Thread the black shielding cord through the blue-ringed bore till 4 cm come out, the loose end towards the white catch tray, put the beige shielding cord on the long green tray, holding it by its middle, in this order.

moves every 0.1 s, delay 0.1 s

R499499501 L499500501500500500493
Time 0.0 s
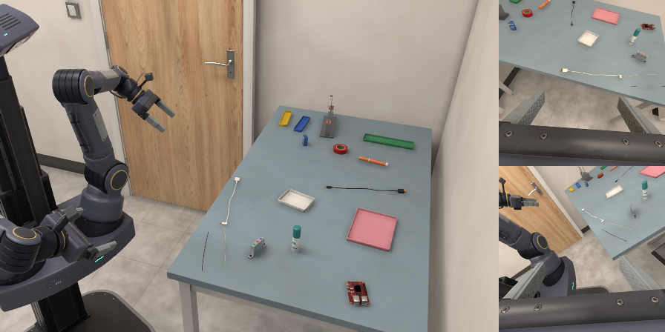C532 R409683462533546582575541447110e322637448 L429691615574567489487497401110e378628547

L501502497500502500500
L503505490500504500487
R499500500 L507510479501508500500
L512516469501513501481
L515520461501516501500
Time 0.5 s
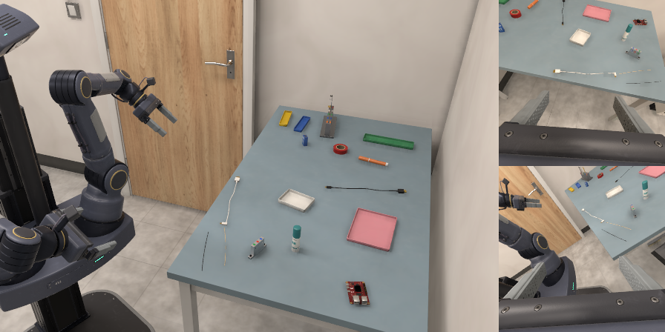C532 R409683462533546582575541447110e322637448 L432696606571567481475498403090e375629546

L516522457502517501493
L515523456502518501500
L515524456502519501493e493500505
L516523457501518501500e496499509
L516522458501517501494e498498514
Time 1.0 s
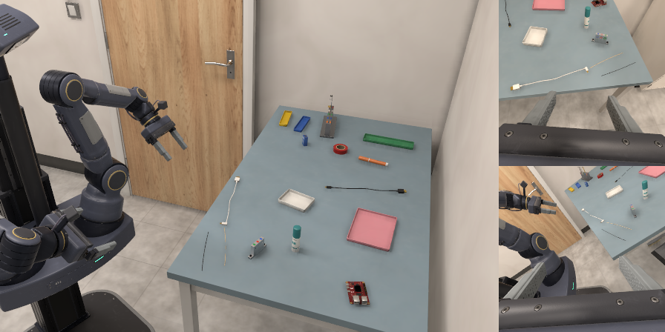C532 R409683462533546582575541447110e322637448 L440708584561570463447501415076e370629546

L515523456501518501500
L515523457501518501493
L515522458502518500500
L515522458502518500493
L515523457501518501500
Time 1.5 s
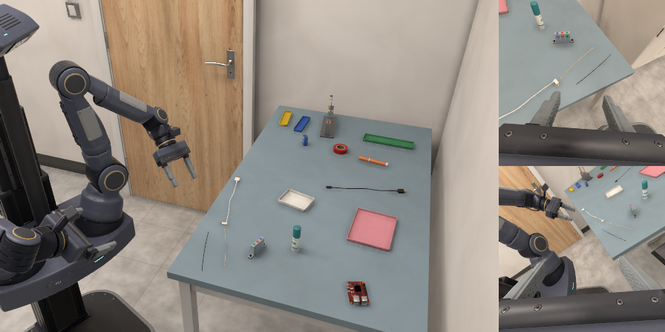C532 R409683462533546582575541447110e322637448 L450722557542572445419502441056e374627562

L515523459501518501493
L515522459501518501500
L515522459501517500494
L515522459501517500500
L515523457502518501497
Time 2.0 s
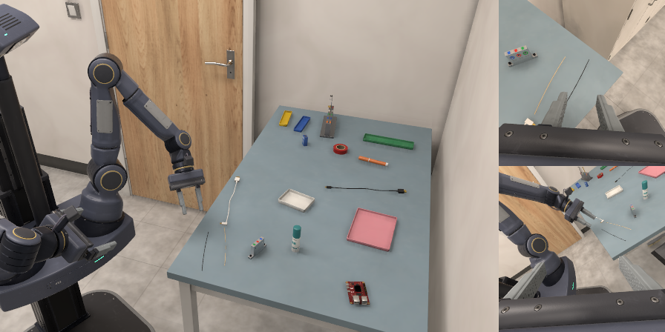C532 R409683462533546582575541447110e322637448 L458735534520575436404501471043e398630582

L516522459502517501500
L515520462501516500500
L511516471501513500500
L507511480501509500500
L504506489500504500500
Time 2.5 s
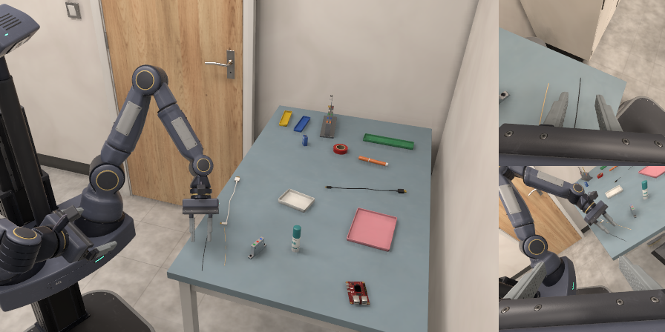C532 R410683462533546582574541447110e322637448 L464744517502577436400500497040e422640588

L502502496500501500500
hold
hold
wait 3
L498499501
hold
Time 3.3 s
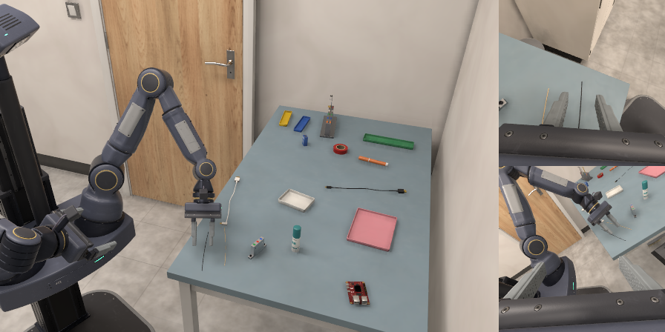C532 R409683462533546582575541447110e322637448 L465746515500577436400500500040e426642588

hold
L499499500500500500468
L499501500503500500500
L499504499507500500500
L499507497512500500500
L499510497516500500500
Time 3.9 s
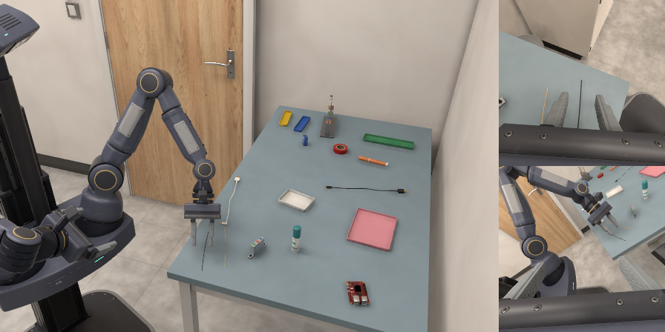C532 R409683462533546582575541447110e322637448 L465746515500580440400500500034e426642586

L500510497518500500500
L499510498518500500500
L499509498518499500500
L499509498518499500500
L500509498518499499500e509503472
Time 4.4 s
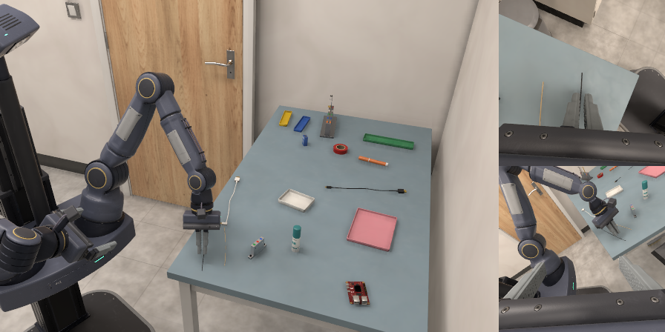C532 R409683462533547582575541447110e322637448 L465753513499596471400499499007e429640569

L500509498518500500500e510505471
L500508499515500500500
L500508498512500499500
L499507499507499499500
L499506500503500500500
